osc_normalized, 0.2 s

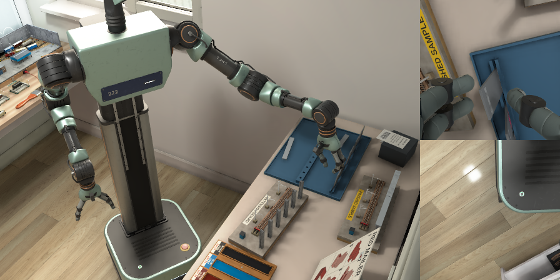R 99 -240 670, 0 0 -100, -1 100 0, 126, tips 0 -75 146, 12 74 147, -12 74 147. L 561 580 921, 18 11 -98, -95 -23 -20, 30, tips 0 24 145, 12 -22 147, -12 -23 147. Base. Camera 1527 -369 2139, -70 33 -64, 46 89 -4

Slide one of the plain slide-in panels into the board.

[0.000, 0.000, 0.000, 0.000, 0.000, 0.000, -1.00, 0.000, 0.000, 0.000, 0.000, 0.000, 0.000, 0.000, 0.000, 0.000, 0.002, 0.180, -0.046, -0.051, -0.057, 0.308, 0.52, 0.000, 0.000, 0.000, 0.000, 0.000, 0.000, 0.000, 0.000, 0.000, 0.000, 0.000, 0.000]
